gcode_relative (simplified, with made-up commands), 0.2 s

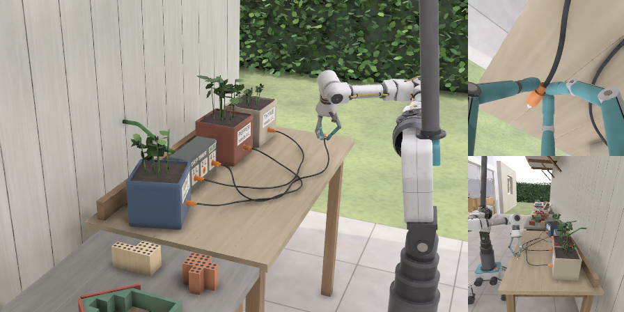R 409 -611 906, 6 -37 -93, 100 3 5, 7, tips 0 -14 199, 2 4 198, -7 8 198. Base. Camera 123 1872 1871, 24 -89 -39, -96 -27 1

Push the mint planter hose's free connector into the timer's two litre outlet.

G91 G1 X28.1 Y37.6 Z0.0 A-0.1 B0.0 C6.9 S0.0
